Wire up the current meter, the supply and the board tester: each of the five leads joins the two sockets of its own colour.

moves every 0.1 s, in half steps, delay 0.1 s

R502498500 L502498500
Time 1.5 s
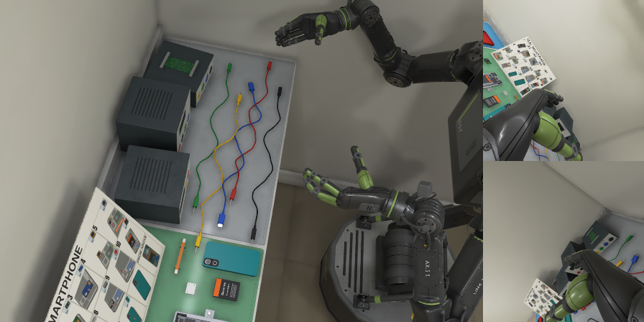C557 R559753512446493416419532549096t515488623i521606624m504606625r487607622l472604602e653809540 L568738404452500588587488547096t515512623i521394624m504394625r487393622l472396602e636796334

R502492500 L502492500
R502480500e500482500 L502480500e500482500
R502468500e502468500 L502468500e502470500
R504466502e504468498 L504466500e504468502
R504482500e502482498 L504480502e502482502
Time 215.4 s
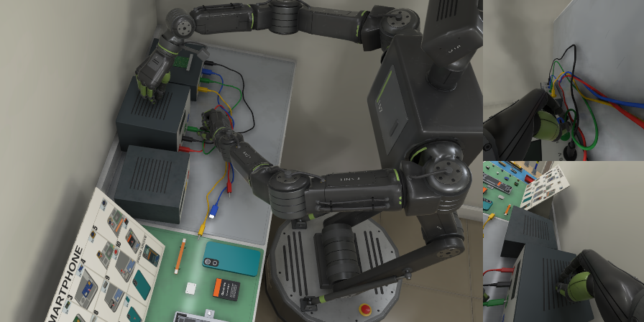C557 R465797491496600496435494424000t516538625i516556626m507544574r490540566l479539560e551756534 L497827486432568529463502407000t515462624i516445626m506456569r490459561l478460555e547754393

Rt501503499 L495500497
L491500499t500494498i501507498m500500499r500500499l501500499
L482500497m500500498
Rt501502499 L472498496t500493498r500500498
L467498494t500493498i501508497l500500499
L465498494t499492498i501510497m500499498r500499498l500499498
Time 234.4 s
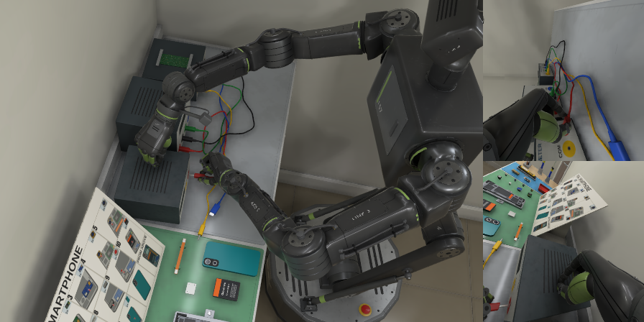C557 R469808445497600496442495419000t513538623i517550623m507545563r490543556l478542551e545761508 L499826447433573513484503401000t515463624i516442626m507455563r490458556l478458551e553751359

hold
L495500497
hold
hold
L497504499500500506500
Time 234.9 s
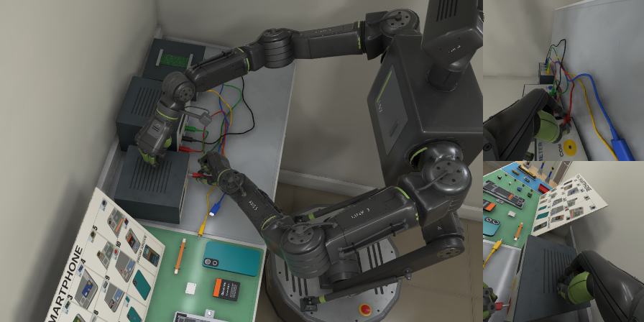C557 R469808445497600496442495419000t513538623i517550623m507545563r490543556l478542551e545761508 L498826447433573513484503401000t515463624i516442626m507455563r490458556l478458551e553751359

L497504499502500512500
L492502496503500510500
L488500495
L485500499
L485500499t501483494r500499499
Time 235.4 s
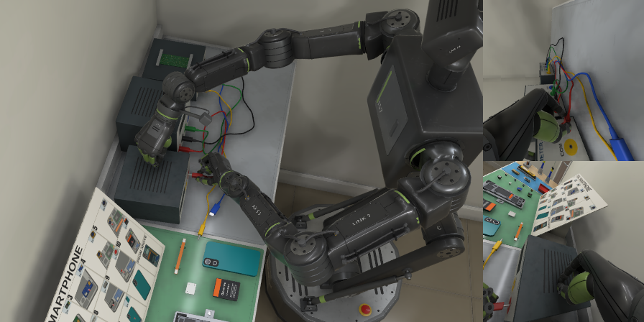C557 R469808445497600496442495419000t513538623i517550623m507545563r490543556l478542551e545761508 L497827447429569514484503401000t515463624i516442626m507455563r490458556l478458551e555756358

L489500497
hold
hold
L493500498t500486496i503516494
L497500499t500490497i502512496
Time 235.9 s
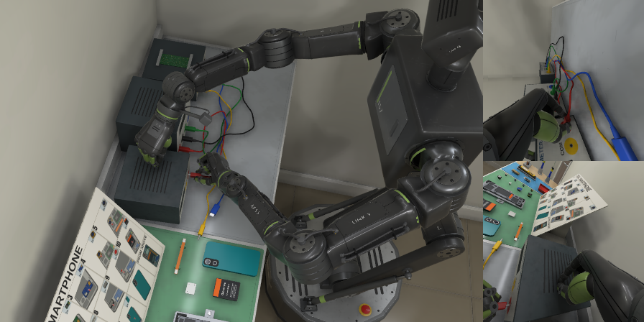C557 R469808445497600496442495419000t513538623i517550623m507545563r490543556l478542551e545761508 L497827447429569514484503401000t515463624i516442626m507455563r490457556l478458551e555756358

Lt500496499i501504499
Lt500501500i499499500
Lt500503500i499497500
Lt500505500i499496500
hold
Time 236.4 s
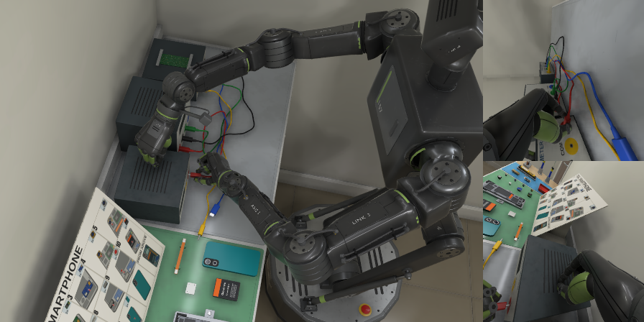C557 R469808445497600496442495419000t513538623i517550623m507545563r490543556l478542551e545761508 L497826447429569513484503401004t515466624i515439626m507455563r490457556l478458551e555756358

Lt500502500
Lm500500502r500501502l500501501
Li500500499m500500504r500502506l501502506
Lm500501504r500501504l500501504
Lt500501500m499501507r500502504l500501503
Lm499500505r500501505l501502503
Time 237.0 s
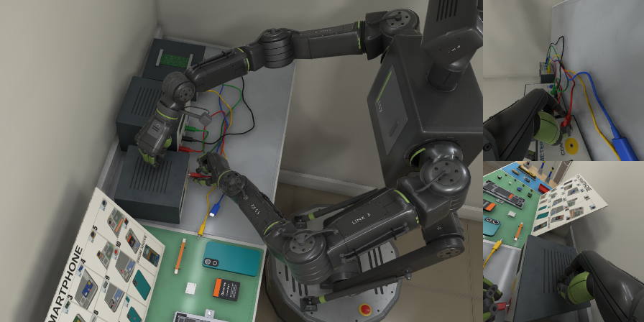C557 R469808445497600496442495419000t513538623i517550623m507545563r490543556l478542551e545761508 L497826447429569514484503401007t515468624i515437625m507456567r490459560l478460555e555756358

L499502498499500498500l501502503
L508502498498500492500m500500502r500499503
L515500495498500488500m500500502r500500502l500500501
L521504493m500500502l500499501
L521506493501500496500m500500502
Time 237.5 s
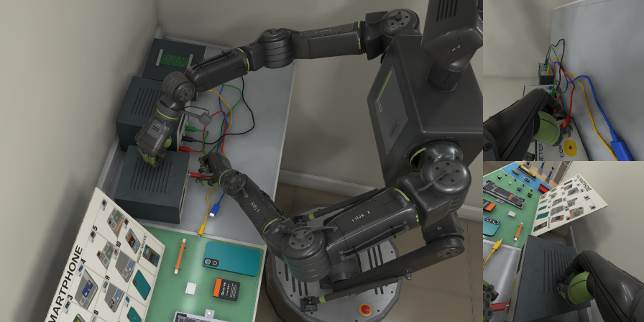C557 R469808445497600496442495419000t513538623i517550623m507545563r490543556l478542551e545761508 L499826447432572513484502401008t515469624i515437625m506456572r490460565l479462558e554753358

L511504496l500499501
L501502497
Lm500500501
Lt500495500i500505500
hold
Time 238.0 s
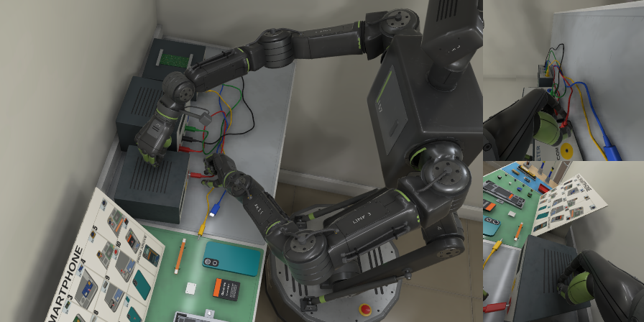C557 R469808445497600496442495419000t513538623i517550623m507545563r490543556l478542551e545761508 L502827446433573513484503401007t515469624i515437625m506456574r490460566l479461559e555753357

Lt500495500i501505500
Lt500495500i501505500
Lt500496500i501505500
Lt500496500i500505500
Lt500495500i500505500
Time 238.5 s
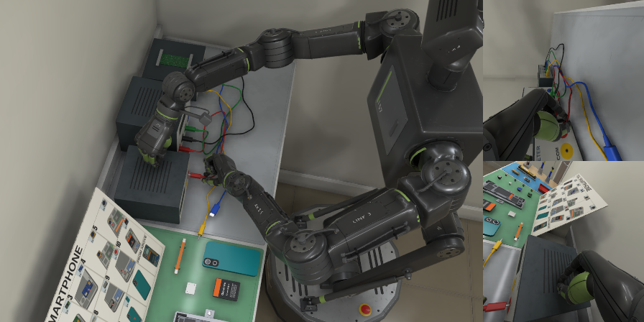C557 R469808445497600496442495419000t513538623i517550623m507545563r490543556l478542551e545761508 L502827446433573513484503401000t515462625i516444626m506456574r490460566l479461559e555753357

Lt500496499i500505499
Lt501490497i502511497m500500497r500499498l500500498
Lt501488496i502513496r500500497l501500497
Lm500500497
Lm500500497r500500497l501499497
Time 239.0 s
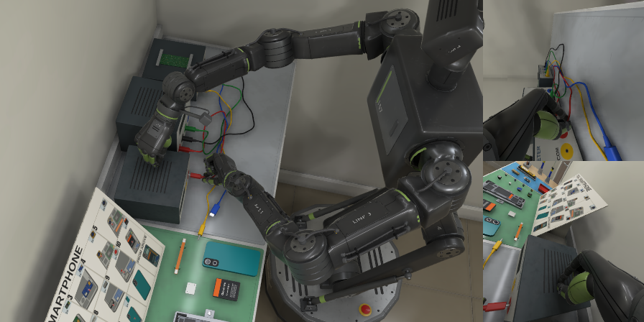C557 R469808445497600496442495419000t513538623i517550623m507545563r490543556l478542551e545761508 L502827446433573513484503401000t515462625i516446626m506456571r490460563l479461557e555753357

Lm500500497r500500497
Lm500500497l500500498
Lt501487496m500500497r500500497l500500498
hold
Lm500500497r500499497l500499498
hold
L491502499i502512496m500500497l500499498
L485502499m500499498r499499498
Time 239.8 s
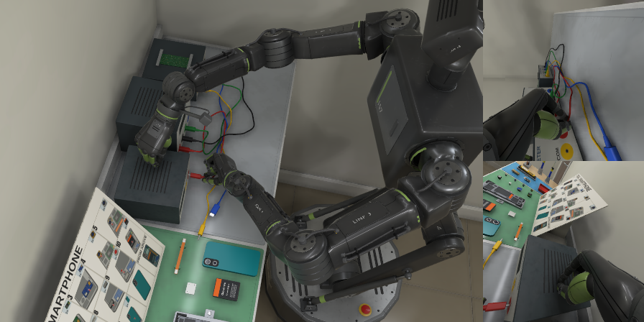C557 R469808445497600496442495419000t513538623i517550623m507545563r490543556l478542551e545761508 L502827446433573513484503401000t515462625i516446626m506456565r491459558l479459552e555753357

L477500495
L469498495
R503542497t503504499 L462498493
L458500492m500500499r500498499l500499500
L458502492
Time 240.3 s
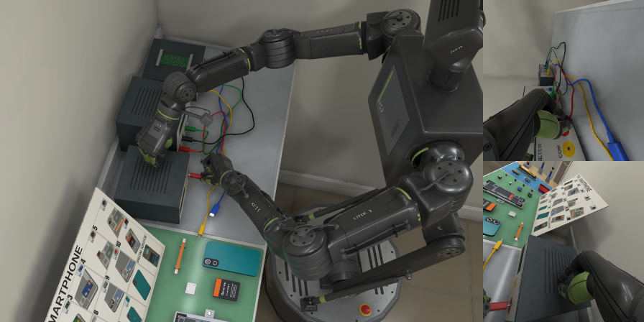C557 R469809445496600496442495419000t512539622i517550623m507545563r490543556l478542551e545761508 L500827447434574514483504402000t519461625i516446626m506455563r490458556l478459551e553751359

R501542497 L455500489t497490497i502510497m500500501r500499500l500500501
hold
R501544497 Lm500500502r500501502
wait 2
L469508489
L474508490
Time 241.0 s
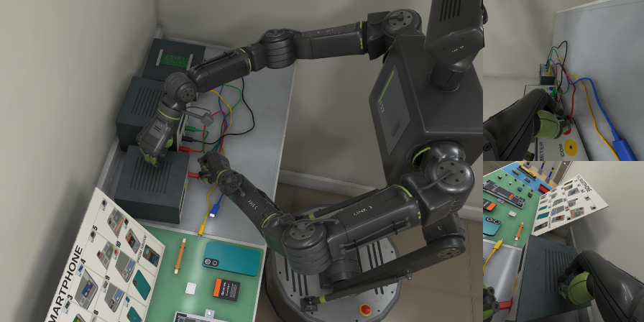C557 R470809446496600496442494419000t511540622i517550623m507545563r490543556l478542551e545761508 L498826447434574515482504402000t520460625i518446627m506455565r490458558l478459552e552749360

L478508490
L481508492
L485508492
L489506493
L492506494
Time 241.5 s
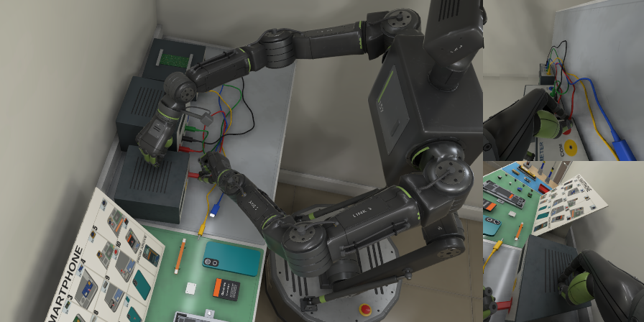C557 R469809446496600496442494419000t512539622i517550623m507545563r490543556l478542551e545761508 L499826446434573514483503401000t519460625i517446627m506455565r490458558l478459552e553750359

L496506495
L498506494
L501506496
L503506497
hold
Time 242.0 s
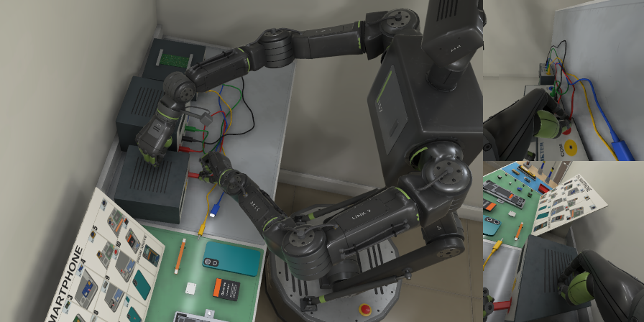C557 R469809446496600496442495419000t513539622i517550623m507545563r490543556l478542551e545761508 L499826446433573513484503401000t516458624i517446626m506455565r490458558l478459552e553751358

hold
L497502497
hold
L497504497500500500500t500493498m500500501l501501501
L497504497
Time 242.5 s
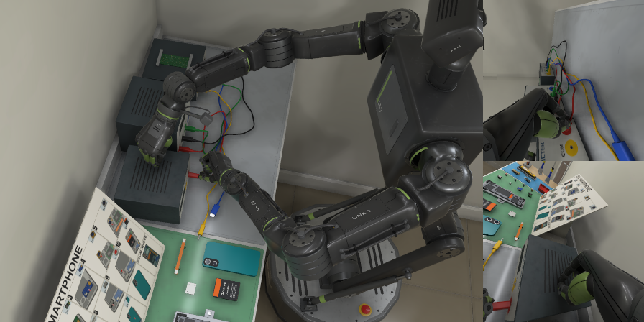C557 R469809446496600496442495419000t513539622i517550623m507545563r490543556l478542551e545761508 L499825447433573513484503401000t515458624i517448626m506455565r490458558l478459552e554751358

hold
Li501509497
L497506497
L498508494499500498500
L498508494
L499508496
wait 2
L497502497
